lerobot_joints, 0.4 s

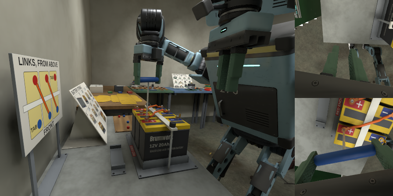R joints 141 24 -100 90 111 -89 135, 518 -98 318, -1 0 -100, -95 -33 1, 99. L joints 136 40 -89 105 107 -99 47, 470 176 333, -1 0 -100, -34 -94 1, 20. Torso joints 396. Base. Camera 751 364 352, -44 -88 -19, -90 44 5
{"right_j1.pos": 140.5, "right_j2.pos": 24.3, "right_j3.pos": -100.5, "right_j4.pos": 90.0, "right_j5.pos": 111.2, "right_j6.pos": -89.5, "right_j7.pos": 134.7, "right_grip.pos": 90, "left_j1.pos": 135.5, "left_j2.pos": 40.1, "left_j3.pos": -88.6, "left_j4.pos": 105.4, "left_j5.pos": 107.3, "left_j6.pos": -98.7, "left_j7.pos": 46.7, "left_grip.pos": 18, "t1.pos": 395.9, "forward.pos": 0.0, "left.pos": 0.0, "turn_left.pos": 0.0}

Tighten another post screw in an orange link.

{"right_j1.pos": 139.0, "right_j2.pos": 24.5, "right_j3.pos": -97.6, "right_j4.pos": 89.9, "right_j5.pos": 109.6, "right_j6.pos": -91.6, "right_j7.pos": 117.3, "right_grip.pos": 81, "left_j1.pos": 135.6, "left_j2.pos": 40.1, "left_j3.pos": -88.6, "left_j4.pos": 105.3, "left_j5.pos": 107.3, "left_j6.pos": -98.7, "left_j7.pos": 46.7, "left_grip.pos": 18, "t1.pos": 395.9, "forward.pos": 0.1, "left.pos": 0.0, "turn_left.pos": 0.0}
